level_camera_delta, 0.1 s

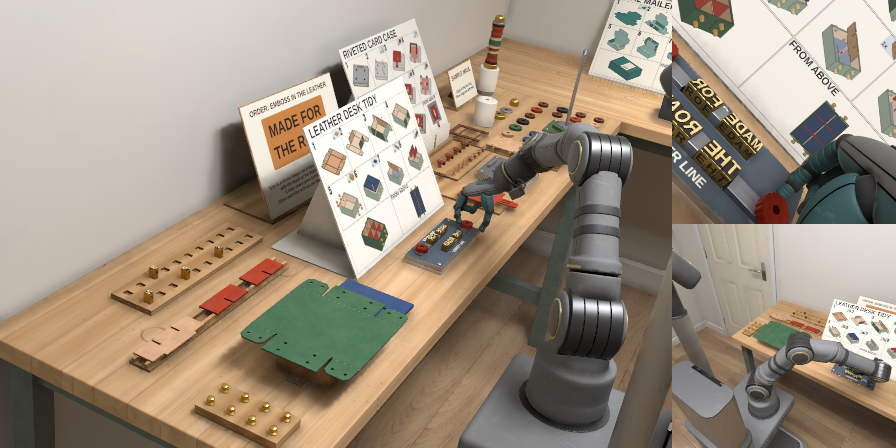R 384 848 1716, 0 100 0, -88 0 48, 24, tips 12 14 105, 13 64 106, 5 37 62. Base. Camera 887, 6 46 89, 99 -12 0

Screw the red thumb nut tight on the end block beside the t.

R506500504500500500501t500500500m500500500
